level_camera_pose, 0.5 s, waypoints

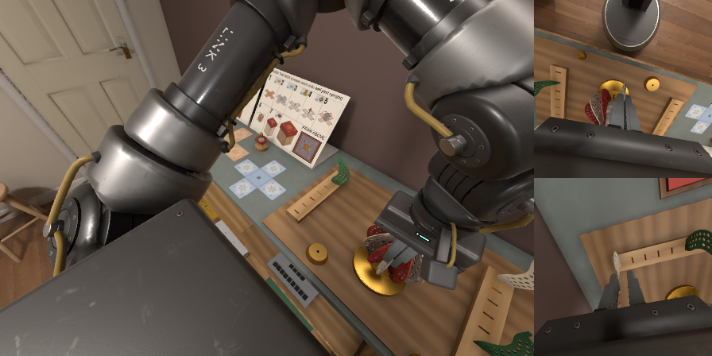R 605 420 152, -1 100 0, -76 -1 -65, 16. L 221 354 147, 0 100 0, -71 -1 71, 1. Base. Camera 594, 0 72 69, 100 0 0
R651605288499600500424499435016 L555589287500600500429499571001 B500500500

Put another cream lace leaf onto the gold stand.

R655610289500600500425500434016 L567598293500600500434500575000
